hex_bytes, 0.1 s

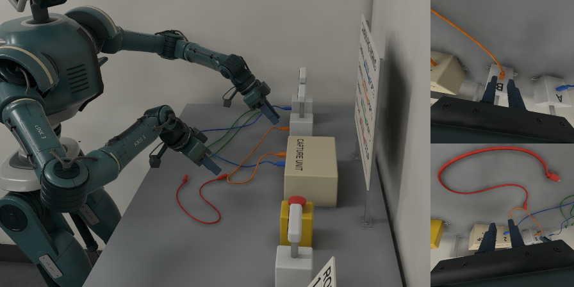R -38 644 1210, 54 78 31, -51 2 86, 26. L 154 657 1540, 61 79 -11, 17 0 98, 23. Base. Camera 1587, -2 43 90, 100 5 0

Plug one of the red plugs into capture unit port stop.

7A48D48B2800800800C3C8778006E97F980B805C3C800800800
